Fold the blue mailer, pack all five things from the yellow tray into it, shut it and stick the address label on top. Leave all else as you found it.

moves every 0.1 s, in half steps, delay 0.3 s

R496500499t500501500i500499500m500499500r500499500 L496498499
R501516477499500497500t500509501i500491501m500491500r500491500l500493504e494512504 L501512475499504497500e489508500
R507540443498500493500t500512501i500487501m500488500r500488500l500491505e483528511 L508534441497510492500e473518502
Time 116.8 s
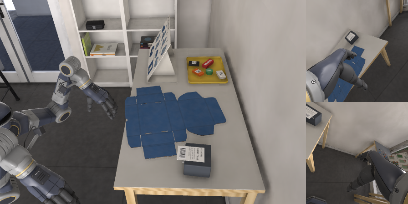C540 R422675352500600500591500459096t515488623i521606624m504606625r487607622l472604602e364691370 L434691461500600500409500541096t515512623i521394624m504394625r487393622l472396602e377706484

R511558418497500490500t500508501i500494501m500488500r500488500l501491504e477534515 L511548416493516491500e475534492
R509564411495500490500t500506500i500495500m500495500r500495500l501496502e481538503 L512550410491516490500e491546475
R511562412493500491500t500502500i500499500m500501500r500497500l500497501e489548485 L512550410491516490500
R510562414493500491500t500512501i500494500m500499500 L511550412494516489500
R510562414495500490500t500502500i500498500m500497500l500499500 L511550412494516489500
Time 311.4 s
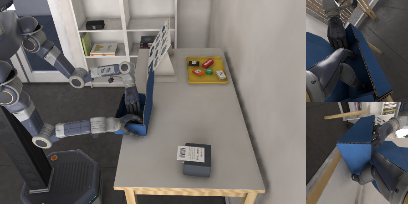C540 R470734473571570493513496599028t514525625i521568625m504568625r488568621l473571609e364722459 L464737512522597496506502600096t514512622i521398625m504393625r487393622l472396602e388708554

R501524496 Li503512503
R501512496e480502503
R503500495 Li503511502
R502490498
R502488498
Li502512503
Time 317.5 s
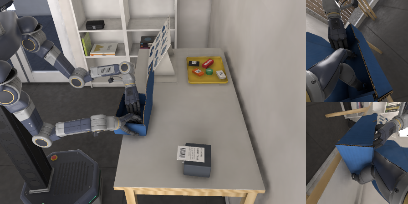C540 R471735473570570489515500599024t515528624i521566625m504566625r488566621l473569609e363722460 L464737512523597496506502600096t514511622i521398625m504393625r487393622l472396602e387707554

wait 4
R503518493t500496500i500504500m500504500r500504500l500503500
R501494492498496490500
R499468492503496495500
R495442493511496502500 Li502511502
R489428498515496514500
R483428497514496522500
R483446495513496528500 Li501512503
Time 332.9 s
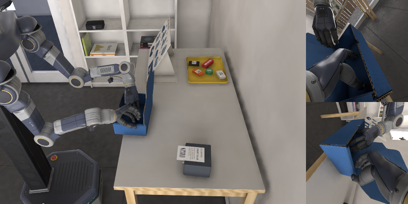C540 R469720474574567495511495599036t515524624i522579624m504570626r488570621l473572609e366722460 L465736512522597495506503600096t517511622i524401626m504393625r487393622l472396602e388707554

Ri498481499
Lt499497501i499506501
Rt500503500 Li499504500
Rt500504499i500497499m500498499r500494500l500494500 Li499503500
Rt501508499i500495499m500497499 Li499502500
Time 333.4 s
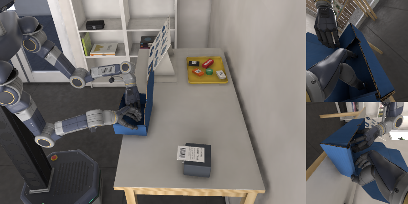C540 R470721473575566496511495599034t515522624i521572626m504570626r488570621l473573609e366722460 L465736511522597496506503600096t518511622i523403627m504393625r487393622l472396602e388707554

Rt500505499i500497499m500498499 Li498503501
Ri500498500m500499500 Lt499497500i498502500
Rr500499500l500498500
Rt500502500 Li499502500
Rm500499500 Lt500497501
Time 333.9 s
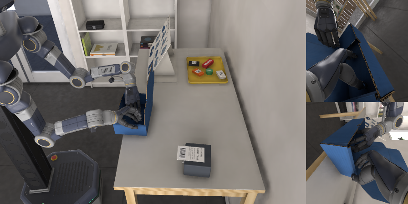C540 R470722473575566496511494599028t515525624i521568624m504568625r488565621l473567609e366722460 L465736512522597496506503600096t517510623i521402626m504393625r487393622l472396602e388707554

Ri500499500r500499500
Rl499499500 Li499504501
Rt500501500r500499500
Rl500499500
Li499505501
Rt501501500 Lt499497500
hold
Li500504501
hold
Rt500501500i500500501
Lt499497501
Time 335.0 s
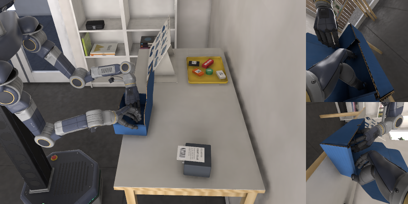C540 R470722473575566496511495599028t515524624i521568625m504567625r488563621l473564609e366722460 L465736512522597496506503600096t516510622i520402626m504393625r487393622l472396602e388707554

Li500504501
hold
Li500503500
Li500502500
hold
Li500504501
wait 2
Li499503501
hold
Li500502500
hold
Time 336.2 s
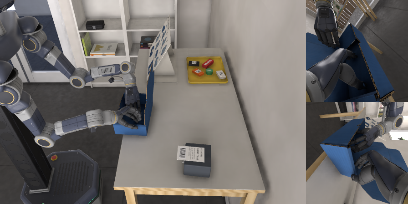C540 R470722473575566496511495599028t515524624i521568626m504567625r488563621l473564609e366722460 L465736511522597496506503600096t516510623i521402626m504393625r487393622l472396602e388707554

Li500501500
hold
Rt501500500
Li500502500
hold
Rt500501500 Li500503501
Li500505501
hold
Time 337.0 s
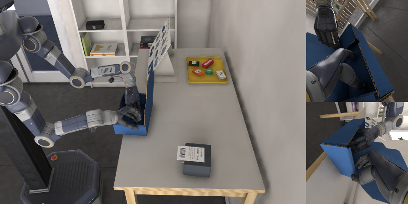C540 R470722473575566496511495599029t515524625i521568626m504567625r488563621l473564609e366722460 L465736512522597496506503600096t516510623i521402626m504393625r487393622l472396602e388707554

Li500503501
Li500505501
Li500504501
Li500503500
hold
Li500504501
Li500503501
hold
Li499504501
hold
Lt499497500
Li500503500
hold
Lt499497501i500503501
Li500503501
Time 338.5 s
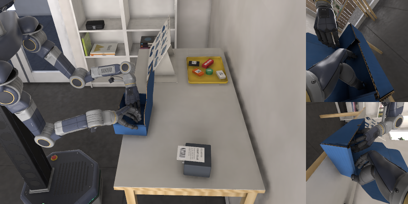C540 R470722473575566496511495599029t515523625i521568626m504567625r488563621l473564609e366722460 L465736512522597496506503600096t516510622i520402626m504393625r487393622l472396602e388707554

hold
hold
hold
Li500502500
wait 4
Li500503501
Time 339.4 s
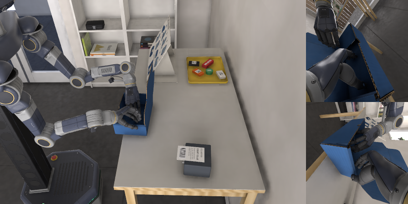C540 R470722473575566496511495599029t515523625i521568626m504567625r488563621l473564609e366722460 L465736512522597496506503600096t516510623i521402626m504393625r487393622l472396602e388707554

hold
Li500504501
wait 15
Li500503500
hold
hold
hold
Li500504501
hold
Li500505501
Li500506501
hold
Li500506502
hold
hold
hold
hold
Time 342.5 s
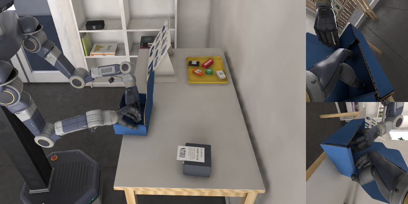C540 R470722473575566496511495599029t515523625i521568626m504567625r488563621l473564609e366722460 L465736511522597496506503600096t516510623i521402626m504393625r487393622l472396602e388707554

Li501504500
Li501503500
Li501502500
hold
Li500503501
hold
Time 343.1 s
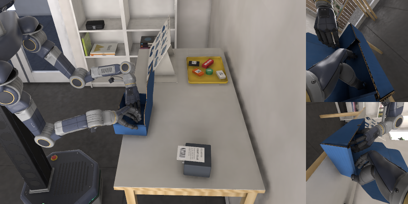C540 R470722473575566496511495599029t515523625i521568626m504567625r488563621l473564609e366722460 L465736511522597496506503600096t516510623i521402626m504393625r487393622l472396602e388707554

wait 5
Li500502500
hold
Lt498497500
hold
hold
Rt500501500 L498518502i500503501
Rt500501500 L498526502i500504501
R500500500504496499500t500499500i500501500m500501500r500501500l500501500 L498532502
R502498498508492499500t500497500i500503500m500503500r500503500l500503500 L500538502i500505501
R503496495512486498500t500497500i500504500m500503500r500504500l500504500 L500540502i500506502
R505494495514482498500 Lt500497501
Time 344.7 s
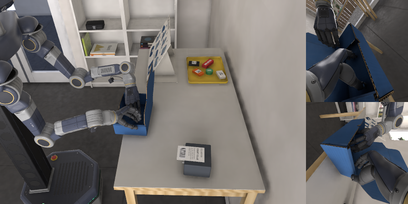C540 R470721474575566496510494599029t515523625i521568626m504567625r488563621l473564609e366722460 L465737512523597496506503600096t515510622i521402626m504393625r487393622l472396602e387707554

R508494497516480497500m500501500 Li501504501
R508494497516480497500 Li501502500
R507494495516480497500 Li501500499
R508496497514480500500t500501499 Li501497499
Li502495498
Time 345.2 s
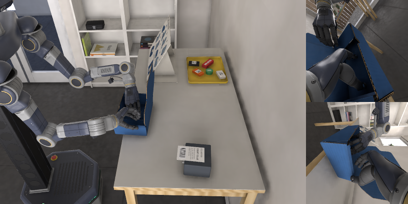C540 R470720473576564516495482598037t515519625i521572626m504570625r488567621l473568609e370721459 L465737511523597496506503600096t515511622i520404627m504393625r487393622l472396602e387707554

R505506503500500500500 Lt501496501i502493498
R504518511492508501500t500501500 Li502491498
R505528517486516502500 Li502490497
R505536517480522503500t502502500 Li502489496
R502538514476526504500 Li502490496
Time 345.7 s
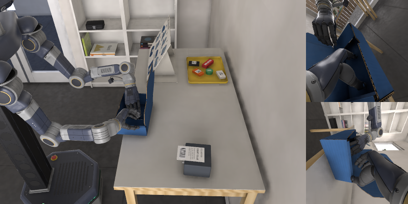C540 R470719473575561527486475596037t514519624i521572626m504570625r488567621l473568609e375719458 L465737511523597496505502600096t515510622i520403627m504393625r487393622l472396602e387707554

R502540510474528505500t502503500 Li502491496
R500538510476528504500 Li502490496
R501524506486518502500 Li502490496
Lt501498500i502490496
Ri500499500 Li502490496
